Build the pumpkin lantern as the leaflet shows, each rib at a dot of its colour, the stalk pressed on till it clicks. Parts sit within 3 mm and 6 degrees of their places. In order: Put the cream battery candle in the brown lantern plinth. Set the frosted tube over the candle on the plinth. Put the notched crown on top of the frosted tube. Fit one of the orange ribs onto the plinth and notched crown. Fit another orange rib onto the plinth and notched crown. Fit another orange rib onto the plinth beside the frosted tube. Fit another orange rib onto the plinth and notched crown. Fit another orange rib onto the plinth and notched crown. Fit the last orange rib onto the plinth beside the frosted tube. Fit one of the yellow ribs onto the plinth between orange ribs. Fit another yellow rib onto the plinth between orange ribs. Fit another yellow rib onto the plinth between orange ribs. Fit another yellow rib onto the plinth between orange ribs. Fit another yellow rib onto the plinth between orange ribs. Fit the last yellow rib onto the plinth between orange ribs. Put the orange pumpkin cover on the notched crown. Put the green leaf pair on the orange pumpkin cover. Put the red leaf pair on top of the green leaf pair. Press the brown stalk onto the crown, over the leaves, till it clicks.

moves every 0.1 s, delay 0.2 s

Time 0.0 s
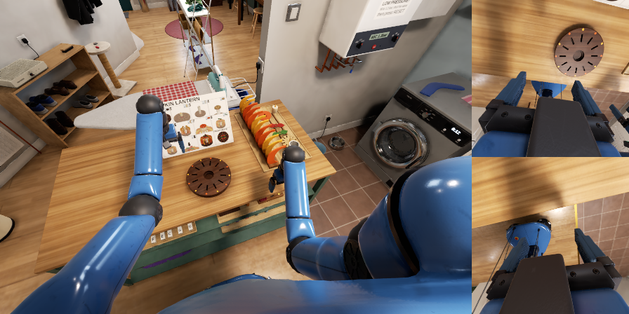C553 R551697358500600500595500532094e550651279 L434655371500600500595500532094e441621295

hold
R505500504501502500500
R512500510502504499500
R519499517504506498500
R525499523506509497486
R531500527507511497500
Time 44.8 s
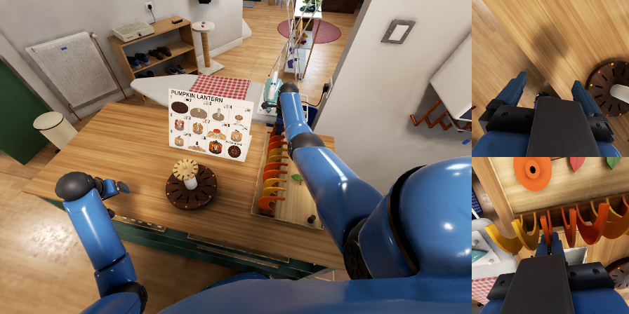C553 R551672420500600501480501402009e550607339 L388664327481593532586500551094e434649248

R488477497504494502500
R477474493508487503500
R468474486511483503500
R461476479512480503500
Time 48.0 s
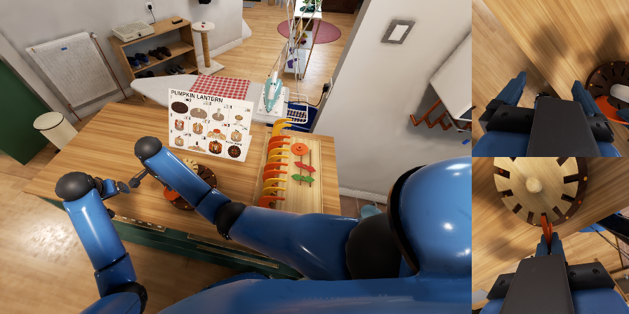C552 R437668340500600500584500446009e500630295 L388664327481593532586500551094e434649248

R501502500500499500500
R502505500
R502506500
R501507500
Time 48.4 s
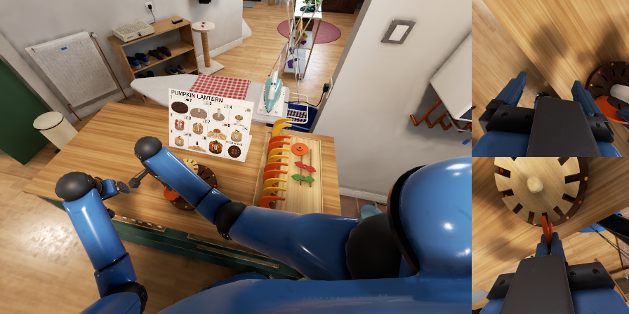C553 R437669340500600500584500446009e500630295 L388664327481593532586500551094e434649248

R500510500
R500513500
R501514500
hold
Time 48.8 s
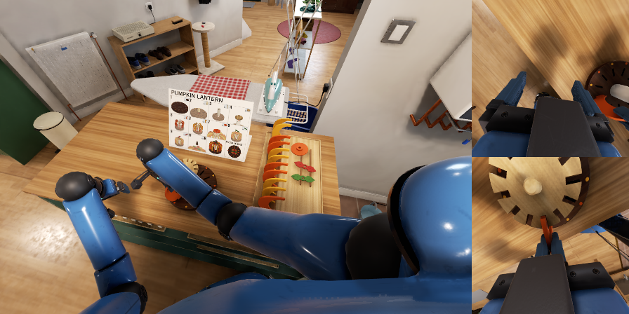C552 R437671340500600501584501446009e500630295 L388664327481593533586500551094e434649249

hold
hold
R502506500499500500500
R501499499500500500500
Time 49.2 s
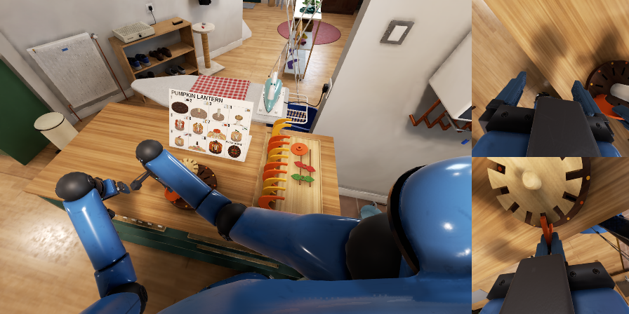C552 R436671340500600501584501446009e500630296 L388664328481593533586500551094e434649249

R501494501
R502491503499500500500
hold
R501497499
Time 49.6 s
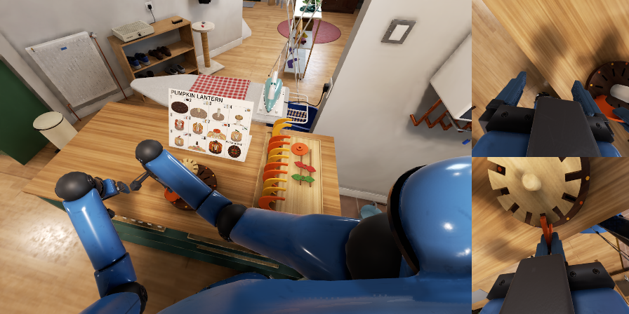C553 R437669339500600501584501446009e501630294 L388664327481593532586500551094e434649248

hold
hold
hold
hold
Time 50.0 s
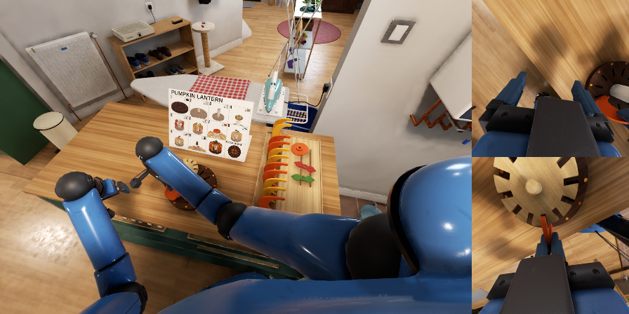C552 R437668340500600501584500446009e500630295 L388664327481593532586500551094e434649249

R499500500
R499500500
hold
hold
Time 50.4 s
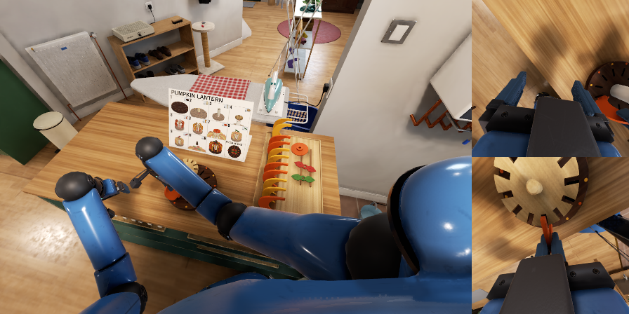C553 R437668340500600500584500446009e500630295 L388664327481593532586500551094e434649248

R497501495505500496500
R495504490509500494500
R496507492506500496500
R498509496
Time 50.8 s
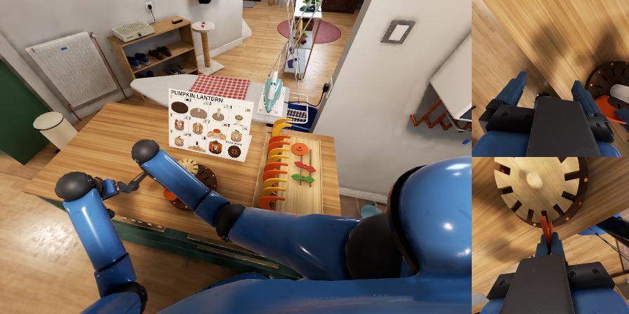C553 R436669338504600507584500446009e499630292 L388664327481593532586500551094e434649248

R499507499
R499503499
R498500497
R498499496
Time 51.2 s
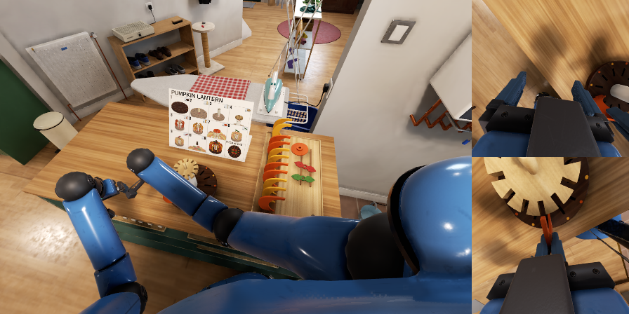C553 R435672337506599509584500446009e499631291 L388664327481593532586500551094e434649248

R500499500496500503500
R503499504492500505500
R505501507492500505500
R505504506494500504500
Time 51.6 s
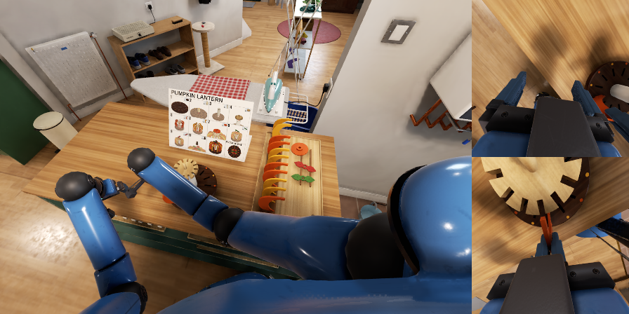C552 R435672337502600503584500446009e500631293 L388664327481593532586500551094e434649249

R504506505496501503500
R503507503498501502500
hold
R501504501
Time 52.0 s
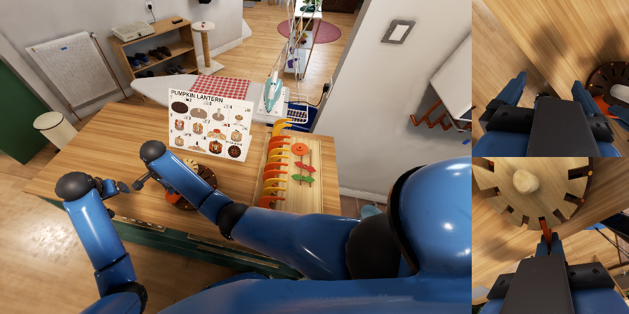C553 R437674339497600496584500446009e502631295 L388664327481593532586500551094e434649248

hold
hold
R501504501500500499513
hold
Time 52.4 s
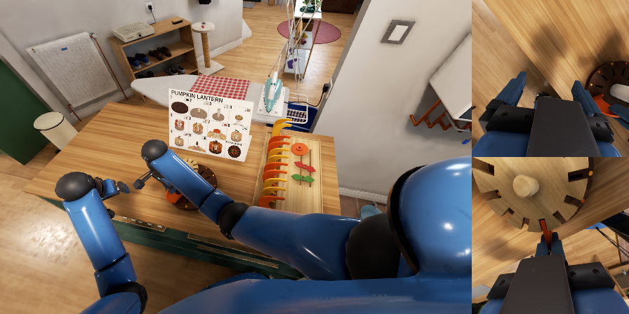C552 R437674340497600496584500446009e502631296 L388664327481593532586500551094e434649249

R501504500
hold
hold
hold
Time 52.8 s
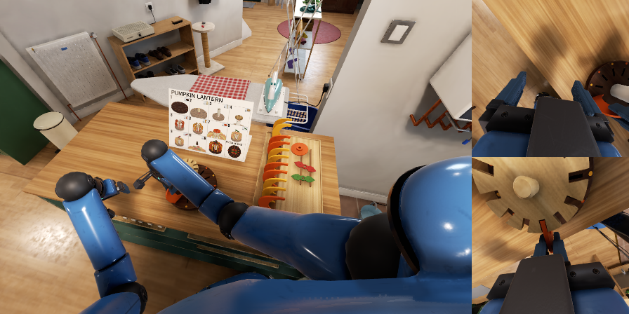C552 R437675339497600495584500446022e502631295 L388664327481593532586500551094e434649248

R500498499
R498494496
R495489492
R490484487
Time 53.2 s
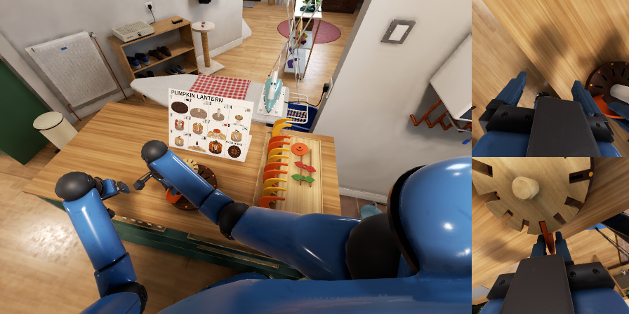C553 R437674339498600496584500446022e501631295 L388664327481593532586500551094e434649248

R489480484501500501500
R496480491504503504500
R507482502506506506500
R519484513507508508500
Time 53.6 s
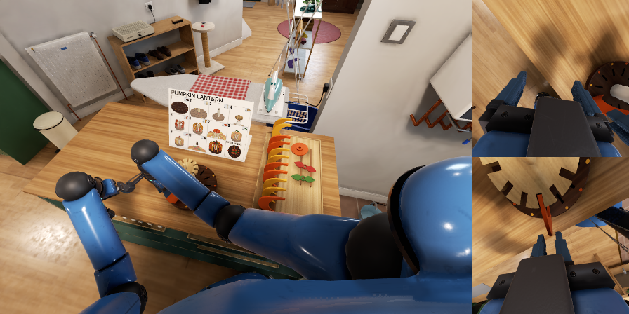C553 R434666333495600499583504444022e501631292 L388664327481593532586500551094e434649248

R530487520507510508500
R541491526506513507500
R547495531505514505500
R551500533504514503500
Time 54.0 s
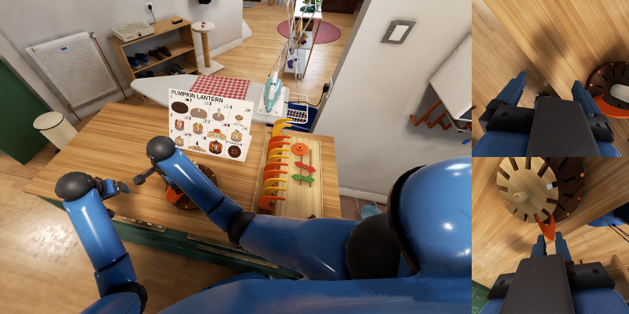C553 R446660342483598511572519433022e511638291 L388664327481593532586500551094e434649248

R554504534503515502500
R553510534501515502500
R551516534500514501500
R547520531500512500500
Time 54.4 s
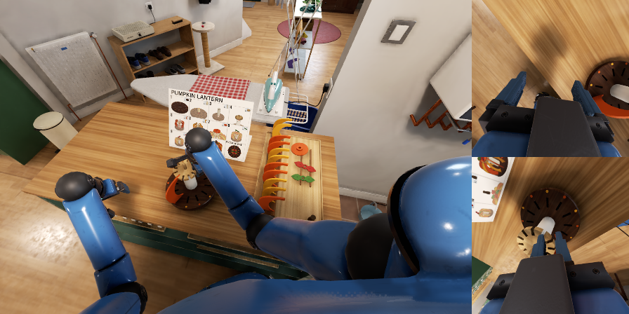C553 R469662357482597518554525420022e524643292 L388664327481593532586500551094e434649248

R541520528500511499500
R532519523500509499500
R524516517500507499500
R513509509
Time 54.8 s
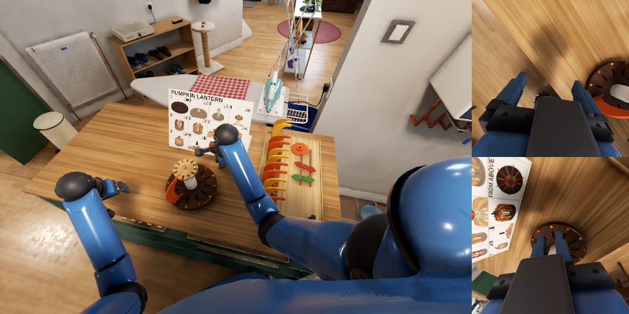C553 R486670370485597520540525412022e531644294 L388664327481593532586500551094e434649248

hold
hold
hold
R500500500
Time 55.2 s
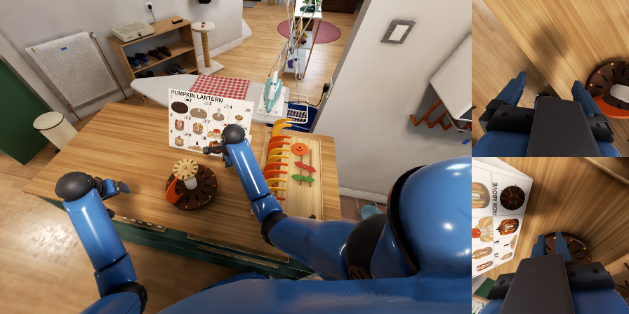C553 R490673373487597521537524411022e532645294 L388664327481593532586500551094e434649248

R500499500 L500499500
R500495500e500495500 L500495500e500495500
R500487500e500487500 L500487500e500487500
R500479500e500481501 L500479500e500481500
R500475499e499479501 L500475499e499479501
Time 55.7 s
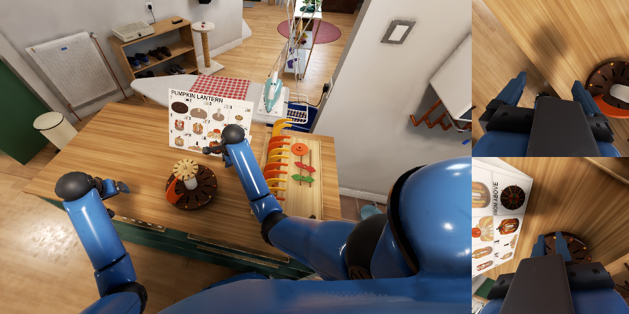C553 R490673373487597521537524411022e532643294 L388664327481593532586500551094e434648248

R500475499e499479501 L500475499e499479502
R500479500e500480500 L500479500e500480500
R500485500e501481499 L500485500e501481498
Re501489498 Le502489497
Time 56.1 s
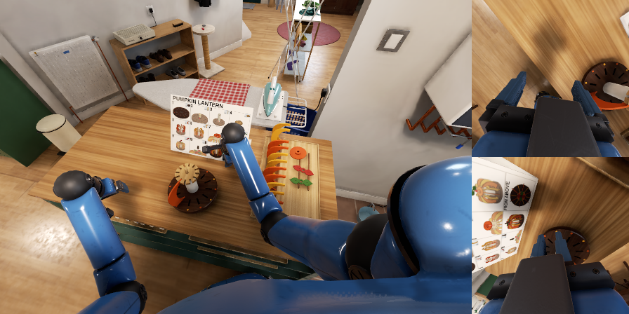C552 R490671373487597521537525411022e532643295 L388662327481593532586500551094e434648249

hold
hold
hold
hold
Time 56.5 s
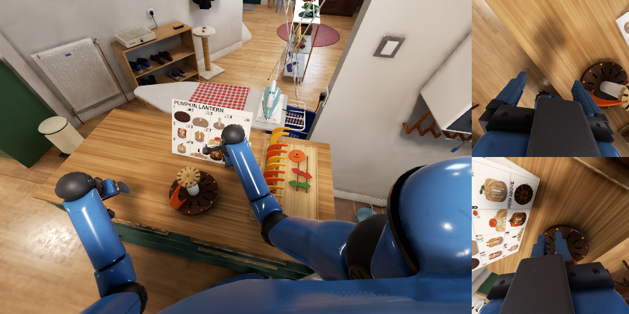C552 R490673373487597521537524411022e532645294 L388664327481593532586500551094e434649248

R513498508498504500500
R528498516496508500500
R539498523495511500500
R546498528494513499500
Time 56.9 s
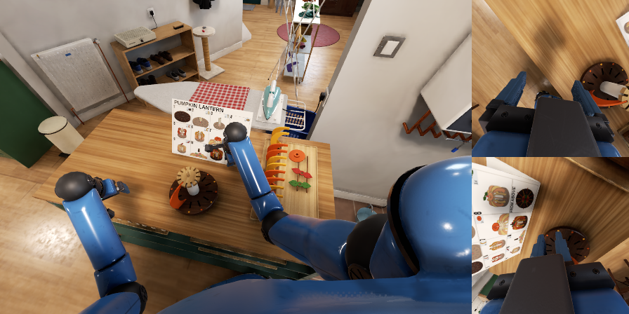C552 R496672377488597519532522408022e533644297 L388664327481593532586500551094e434649249

R551498531493515499500
R554498532493516499500
R556498533494516498500
R556498533494516497500
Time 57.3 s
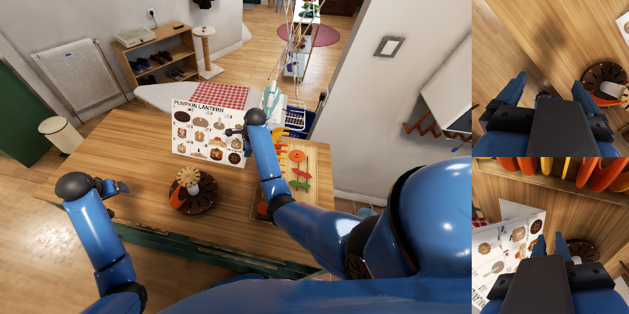C553 R517672390492599511511512401022e538638309 L388664327481593532586500551094e434649248

R553500531494515497500
R548502528495514497500
R540504524497512497500
R531507519498509498500
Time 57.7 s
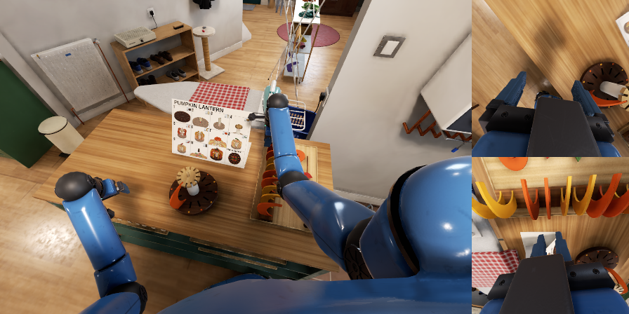C553 R540672405498600502488502401022e546626324 L388664327481593532586500551094e434649248

R516510510499505499500
R504512503
R499510500
R499506499
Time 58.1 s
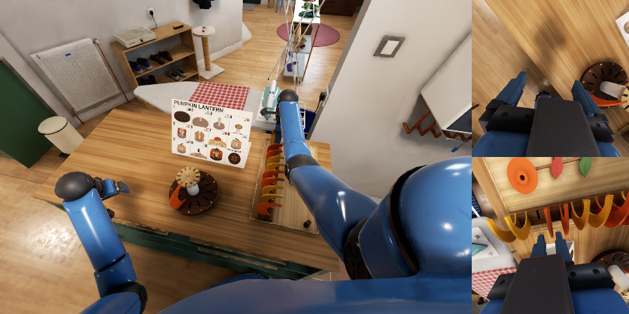C553 R549677410500600500479500402022e549620330 L388664327481593532586500551094e434649248

hold
hold
hold
R499506501
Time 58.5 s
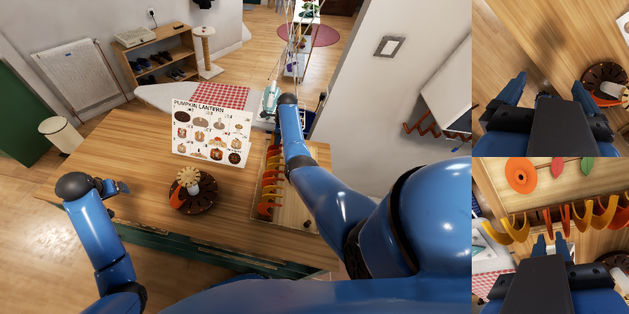C553 R549678410500600500479500402022e549621330 L388664327481593532586500551094e434649248

R499513501
R499520500
R500526500
R500527500
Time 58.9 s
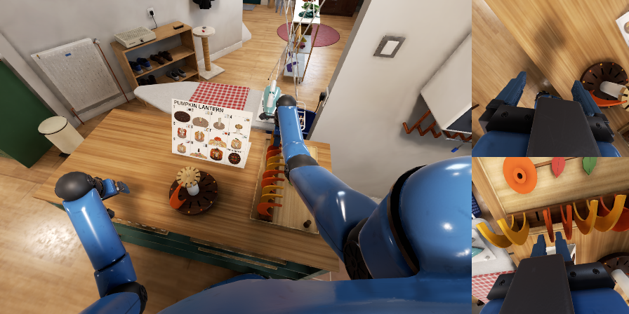C553 R549684410500600500479500402022e549620330 L388664327481593532586500551094e434649248

R500524500
R500516500
R500508500500500500478
R500503500
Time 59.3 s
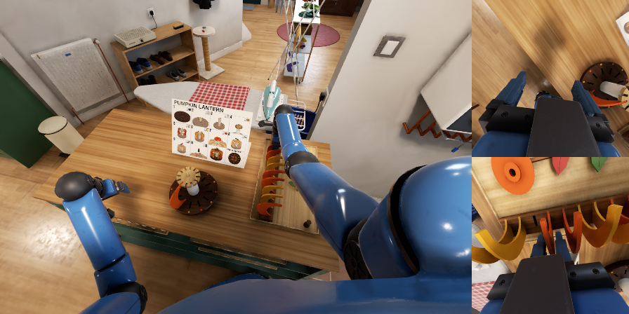C553 R548694410500600500479500402022e549618332 L388664327481593532586500551094e434649248

hold
hold
hold
hold
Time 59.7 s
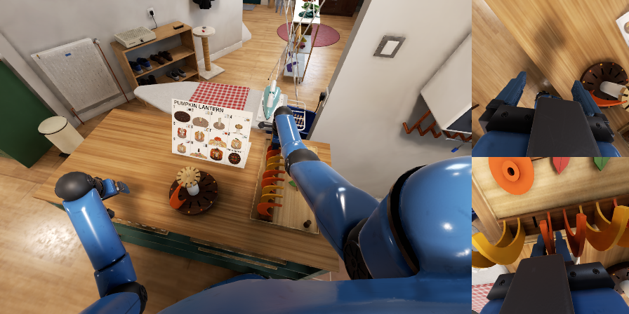C553 R549695410500600500479500402011e549617333 L388664327481593532586500551094e434649248

hold
R500496499
R500492500
R500489500
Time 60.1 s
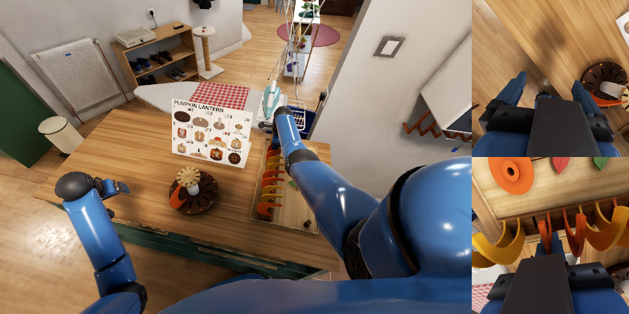C553 R549694410500600500479500402010e549618332 L388664327481593532586500551094e434649248

R500485500
R500481500
R498480499500499500500
R489481498502493500500
